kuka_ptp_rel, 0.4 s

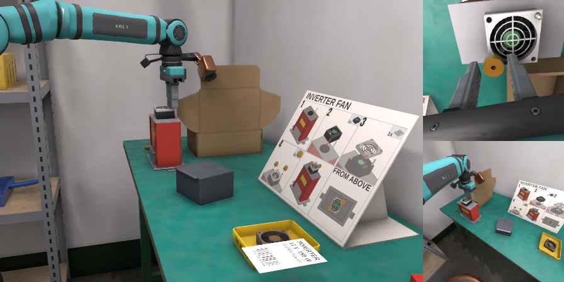R joints 3 5 89 0 85 19, 709 -34 207, 0 0 -100, 37 93 0, 34. Camera -136 -1016 411, 70 67 -25, 69 -72 0

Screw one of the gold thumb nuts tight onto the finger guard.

PTP_REL {A1 -0.02, A2 0.01, A3 0.00, A4 -0.02, A5 0.09, A6 1.88}
GRIP(12.3)
